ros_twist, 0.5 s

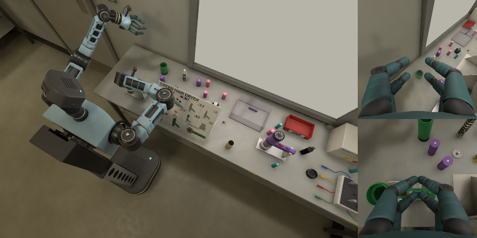R 473 40 955, 53 0 -85, 0 -100 0, 0, tips 19 -6 132, 19 8 131, -19 9 131, -19 -6 131. L 681 84 1230, 56 -57 -60, -71 -71 0, 30, tips 19 23 131, 19 -23 131, -19 -23 131, -19 23 131. Base. Camera -41 -573 1997, 35 21 -91, 47 -88 -2

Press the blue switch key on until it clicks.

right_twist: {linear: {x: -0.001, y: 0.000, z: -0.033}, angular: {x: 0.00, y: 0.00, z: 0.00}}
right_gripper: {position: 0.001}
right_thumb: {thumb_x: 0.000, thumb_y: 0.007, thumb_z: -0.003}
right_index: {index_x: 0.000, index_y: -0.006, index_z: -0.004}
right_middle: {middle_x: 0.000, middle_y: -0.007, middle_z: -0.003}
right_ring: {ring_x: 0.000, ring_y: 0.008, ring_z: -0.005}
left_twist: {linear: {x: -0.001, y: 0.000, z: 0.001}, angular: {x: 0.00, y: 0.00, z: 0.00}}
left_gripper: {position: 0.030}
left_thumb: {thumb_x: 0.000, thumb_y: 0.000, thumb_z: 0.000}
left_index: {index_x: 0.000, index_y: 0.000, index_z: 0.000}
left_middle: {middle_x: 0.000, middle_y: 0.000, middle_z: 0.000}
left_ring: {ring_x: 0.000, ring_y: 0.000, ring_z: 0.000}
cmd_vel: {linear: {x: 0.000, y: 0.000}, angular: {z: 0.000}}
